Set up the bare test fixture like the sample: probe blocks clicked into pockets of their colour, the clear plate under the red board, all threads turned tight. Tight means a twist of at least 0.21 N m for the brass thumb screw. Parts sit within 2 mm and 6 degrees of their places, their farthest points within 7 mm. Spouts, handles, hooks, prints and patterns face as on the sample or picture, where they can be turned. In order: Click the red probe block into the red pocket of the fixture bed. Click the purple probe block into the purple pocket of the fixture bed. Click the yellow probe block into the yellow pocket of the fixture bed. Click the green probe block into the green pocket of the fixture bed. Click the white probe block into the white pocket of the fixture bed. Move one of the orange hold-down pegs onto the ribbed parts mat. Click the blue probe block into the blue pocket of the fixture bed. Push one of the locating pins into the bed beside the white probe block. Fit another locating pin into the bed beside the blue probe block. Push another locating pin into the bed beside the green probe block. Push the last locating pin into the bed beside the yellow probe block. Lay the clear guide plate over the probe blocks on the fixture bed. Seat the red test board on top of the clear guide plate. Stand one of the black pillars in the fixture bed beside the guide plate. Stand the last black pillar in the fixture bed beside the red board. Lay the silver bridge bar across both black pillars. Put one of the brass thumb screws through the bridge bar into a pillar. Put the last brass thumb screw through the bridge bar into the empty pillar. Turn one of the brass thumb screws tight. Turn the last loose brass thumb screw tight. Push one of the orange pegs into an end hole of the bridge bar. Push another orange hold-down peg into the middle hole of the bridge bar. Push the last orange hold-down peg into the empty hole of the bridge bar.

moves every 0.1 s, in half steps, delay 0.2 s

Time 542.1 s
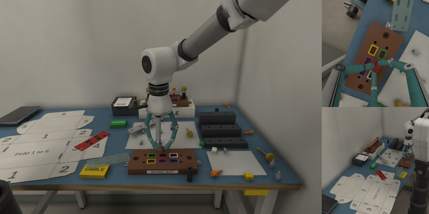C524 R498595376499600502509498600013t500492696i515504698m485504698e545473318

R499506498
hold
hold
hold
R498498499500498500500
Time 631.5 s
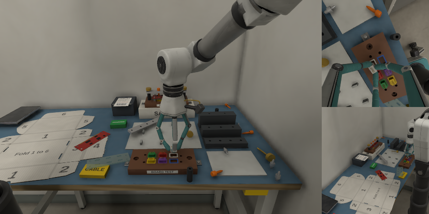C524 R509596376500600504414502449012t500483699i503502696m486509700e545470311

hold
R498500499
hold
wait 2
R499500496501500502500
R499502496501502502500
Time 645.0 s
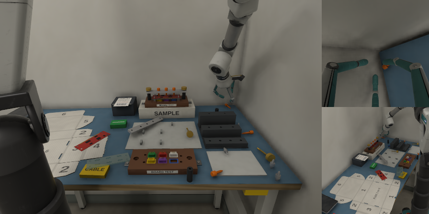C524 R593594489540575553436564457043t500472699i524514699m476514700e554470391

hold
hold
R499506498
R504516501
R509532503
R514542504
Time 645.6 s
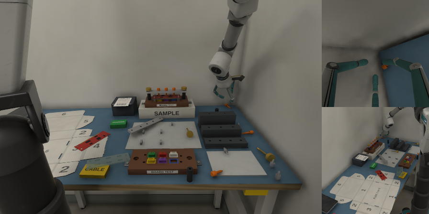C524 R593594489540575553436564458043t500472699i524514699m476514700e554471391

R511540503
R506534500e467536541
R499522496e477530528
R495516491e484524517
R490508488
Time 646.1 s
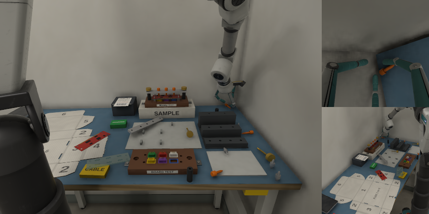C524 R596602491540575553436564457043t500472699i524514699m476514700e549475399

R484502488
R477498486
R473498485
R471498486i501501501
R471498486
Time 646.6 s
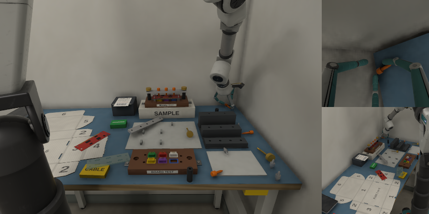C524 R595604490540575553436564457043t500472699i524513699m476514700e548476400

R473498487
R476496489502500499500
R485492492i500502500
R493488492
R499474490i500503500
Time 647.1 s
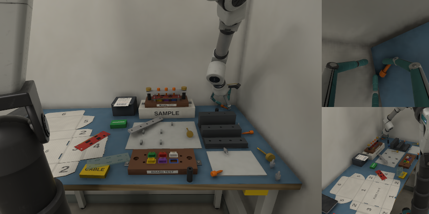C524 R590604489540574554436565458043t500472699i525513700m476514700e549475399

R498462488i500501500
R495458485i500499500
R493462483i500499500
hold
R495486491
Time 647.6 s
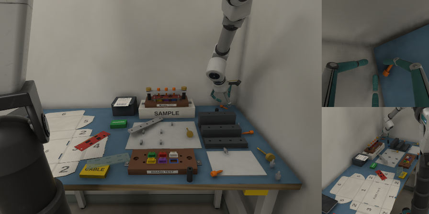C524 R590598488540574554437565458044t500472699i525515700m476514700e552472394

hold
hold
hold
R496496493497502505500t500505500i495497500m505497500
R496496493495506510500
R494492495489510518500t500505500i495497500m505497500
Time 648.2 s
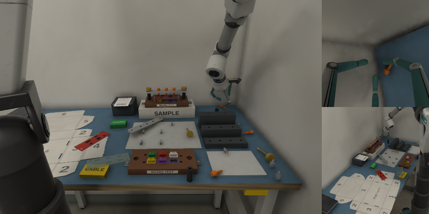C524 R589596487540574554437565458044t500472699i525514700m476514700e554470392

R491488497487512525500t500505500i495497500m504498500
R488484502486514529500t500501500i499499500m502499500
R486482502485516532500t500505499i493496498m507496498
R484484503483518534500t500501500i498499500m501499500
R482486501482520537500t500505499i494497498m506497498
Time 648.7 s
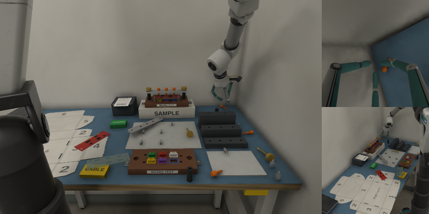C524 R588596486534583545426553458028t500479699i518510700m483510700e554470391

R480488502480520537500t500500501i502501501m498501501
R480488502479520535500
R480490502480518531500
R484492501485514525500
R487492500489510518500
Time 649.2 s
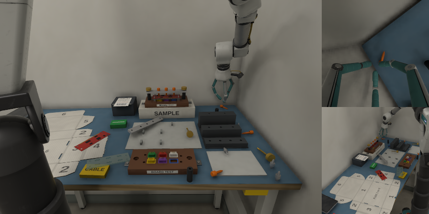C524 R585595486517594529411528464022t500482700i515509699m485508699e552472394

hold
hold
R494494495
hold
hold
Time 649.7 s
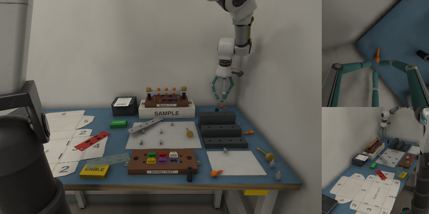C524 R583595486507598521406514469024t500481700i516509700m484509700e550475398

hold
hold
R494492495
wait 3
R496504495
R497516497
R497532497
R496540499499502498500
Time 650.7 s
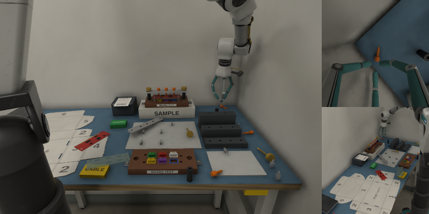C524 R583595486507597521406514469024t500481700i516509700m484509700e549475398

R497540497
R497536497
R497524497
R497514497
R497504497
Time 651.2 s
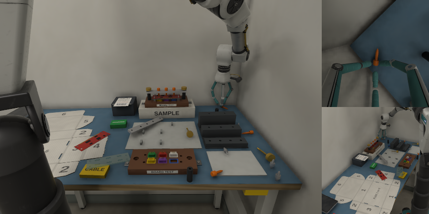C524 R583603487508598520406514469024t500481700i516509700m484509700e546481402

hold
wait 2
R494498495
R494500495i501501500
hold
hold
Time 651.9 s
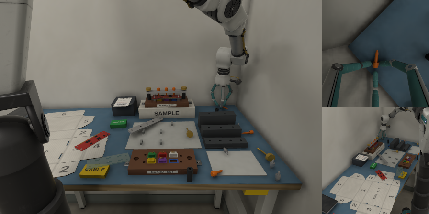C524 R583606487508598521406514469024t500481700i516509699m484509700e545483403

hold
Rt500503500i500501502m503499500
Rt500506500i498499501m505498500
Rm505497500
Rt500504500i497498501
Rt500503499i498499500m502498499
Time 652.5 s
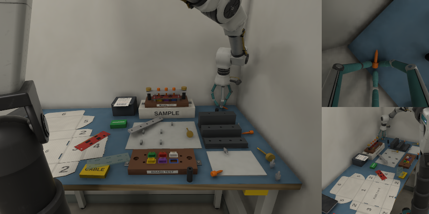C524 R583606487508598520406514469019t500484700i515508699m487508700e544484403

Rt500507497i493496498m507496497
R495496497t500510496i488493496m511494495
R492488494i489493496
R486476489500496500500t500509497
R474456476500490500500i489491496m506497498
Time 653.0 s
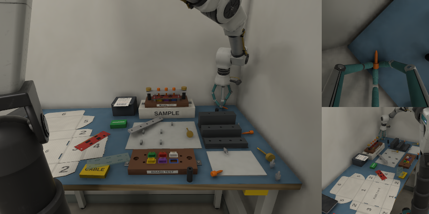C524 R583606487508598520406514469010t500488699i513508699m494504697e544484404

R459438462500486500500
R440428445500480500500
R423426431498474501500
R410432423498472501500i489490495
R404440416498470501500
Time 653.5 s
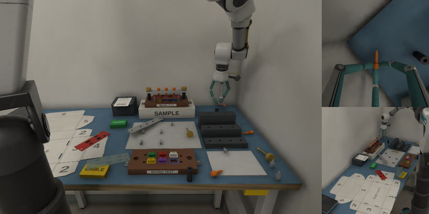C524 R578599483507598521408514463009t500488699i512509699m494504697e551474396

R399450414498470501500e534462427
R398460412498470501500
R394470411496472501500
R396480410496472501500i490489496m507498498
R394488411498472501500
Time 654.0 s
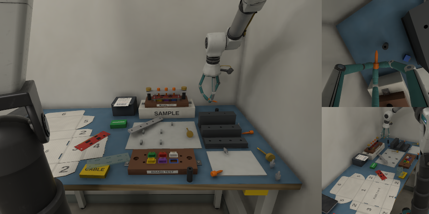C524 R559587467503598522418515445009t500488699i512508699m494503697e560462379

R394494411499472502500e510482464
R393504409499472502500e508488470
R394510411499472502500
R396520410500472500500
R396528412500470500500
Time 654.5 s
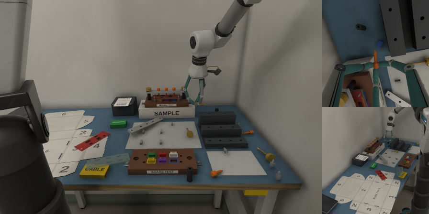C524 R537585449499598521430514430009t500488699i514507699m495504697e563457370

R399538415500470500500
R405546420501470502500t500508498i488491495m505497498
R417552431501472502500
R433554443500478500500
R455544461500484500500i487490494
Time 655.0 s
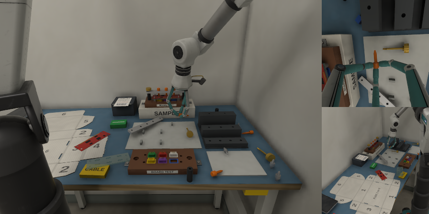C524 R517592432495598521446515417009t500488699i514507699m495504697e562456371

R474532476
R488526489
R494526493500498500500
R494522495
R495516497t501508497i488491494m504497498
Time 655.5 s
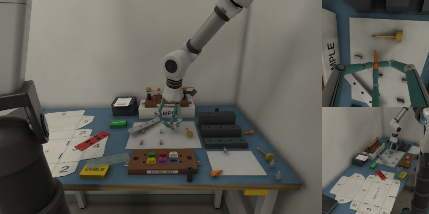C524 R508601425492598521455515412009t500488699i513507699m495504697e560461378

R497508497
hold
hold
hold
hold
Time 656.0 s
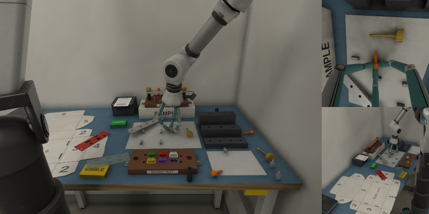C524 R507604425492598520456515412009t500488699i513507698m495503697e559463381

hold
R499500498
R499502498
hold
hold
Rt501508498i489490496m504499499
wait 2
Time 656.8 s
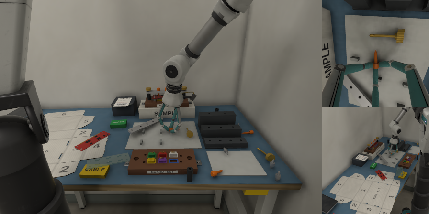C524 R507605425492598520456515412009t500488699i513507698m495503697e559463381

Rt500504499i494495498m502499499
Rt500500499i500500499m500499500
Rt500499500i501500500m499500500
Rt500498500i501501500m498501500
Rt500498500i501501500m498501500
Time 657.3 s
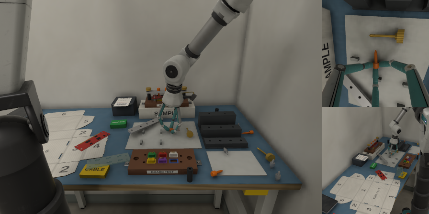C524 R508605425492598520456515412011t500487699i514508699m494504698e559463381

Rt500497500i502501500m497502500
Rt500495500i505503500m493504501
Rm492504501
Ri506503501
Rm496502501
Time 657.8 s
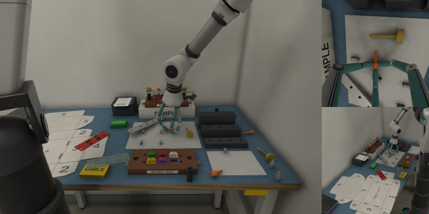C524 R507605425492598520456515412021t500482699i517510698m488507698e559463381

Ri505503502
Ri505503502
Ri506503502
hold
Ri506503502
hold
R499498496i506504502
R501488498498498501500i507504502
R506474500496496501500t500497500i509505502m497502500
R519452507494492502500i508504501e512476463
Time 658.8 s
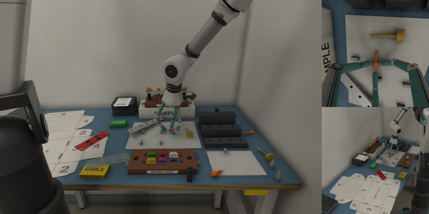C524 R507605425492598520456515412028t500480699i519511699m483510699e559463381

R532432517490486503500i499499499e516464449
R552418528485478507500i494497499e516460443
R568412540480472510500i492496499e514468448
R583420552477466513500e509488466
R591432560475464516500e503510491
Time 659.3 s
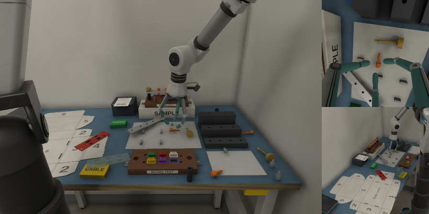C524 R512595427490598514462509408037t500477699i525514700m480511699e562457374

R599454564476462518500e496530522
R601474566477462520500e489544547
R603500565477462521500
R601520564478462523500
R593540560480464523500
